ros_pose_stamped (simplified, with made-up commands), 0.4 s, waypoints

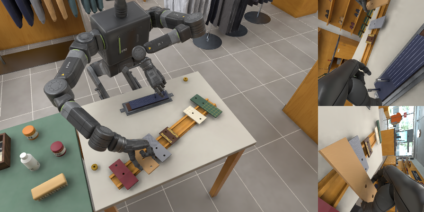R 695 -325 70, 64 5 -77, -8 100 0, 33, tips 15 12 124, 14 77 125, 6 44 66, -10 41 58, -21 41 53. L 413 -33 67, 12 38 -92, -96 29 0, 45, tips 15 -5 125, 15 -86 125, 7 -44 66, -10 -42 57, -22 -41 53. Base. Camera 1026 -527 872, -50 40 -76, 63 78 0
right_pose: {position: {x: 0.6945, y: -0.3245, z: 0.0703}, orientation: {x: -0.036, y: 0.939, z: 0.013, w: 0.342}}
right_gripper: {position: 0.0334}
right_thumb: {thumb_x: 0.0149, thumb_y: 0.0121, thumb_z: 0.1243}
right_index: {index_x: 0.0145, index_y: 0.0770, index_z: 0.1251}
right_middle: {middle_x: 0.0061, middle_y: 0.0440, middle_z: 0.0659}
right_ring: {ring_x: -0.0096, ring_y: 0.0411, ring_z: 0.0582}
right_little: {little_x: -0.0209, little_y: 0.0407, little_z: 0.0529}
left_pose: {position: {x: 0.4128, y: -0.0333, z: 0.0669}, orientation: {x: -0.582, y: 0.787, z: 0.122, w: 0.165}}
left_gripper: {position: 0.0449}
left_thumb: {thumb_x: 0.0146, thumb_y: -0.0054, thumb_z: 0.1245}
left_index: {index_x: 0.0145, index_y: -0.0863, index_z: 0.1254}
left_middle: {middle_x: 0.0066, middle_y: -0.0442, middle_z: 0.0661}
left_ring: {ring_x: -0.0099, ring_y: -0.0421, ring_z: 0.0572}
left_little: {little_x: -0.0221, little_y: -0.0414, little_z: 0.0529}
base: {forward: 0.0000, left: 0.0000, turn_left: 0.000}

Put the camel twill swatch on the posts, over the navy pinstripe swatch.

right_pose: {position: {x: 0.6498, y: -0.2801, z: 0.1288}, orientation: {x: -0.126, y: 0.936, z: 0.038, w: 0.327}}
right_gripper: {position: 0.0185}
right_thumb: {thumb_x: 0.0161, thumb_y: 0.0354, thumb_z: 0.1204}
right_index: {index_x: 0.0173, index_y: 0.0550, index_z: 0.1201}
right_middle: {middle_x: 0.0061, middle_y: 0.0450, middle_z: 0.0625}
right_ring: {ring_x: -0.0097, ring_y: 0.0415, ring_z: 0.0564}
right_little: {little_x: -0.0211, little_y: 0.0414, little_z: 0.0513}
left_pose: {position: {x: 0.4367, y: -0.0093, z: 0.1010}, orientation: {x: -0.502, y: 0.841, z: 0.108, w: 0.171}}
left_gripper: {position: 0.0450}
left_thumb: {thumb_x: 0.0147, thumb_y: -0.0059, thumb_z: 0.1245}
left_index: {index_x: 0.0146, index_y: -0.0871, index_z: 0.1254}
left_middle: {middle_x: 0.0066, middle_y: -0.0440, middle_z: 0.0736}
left_ring: {ring_x: -0.0098, ring_y: -0.0401, ring_z: 0.0654}
left_little: {little_x: -0.0209, little_y: -0.0391, little_z: 0.0589}
base: {forward: -0.0001, left: 0.0000, turn_left: 0.000}
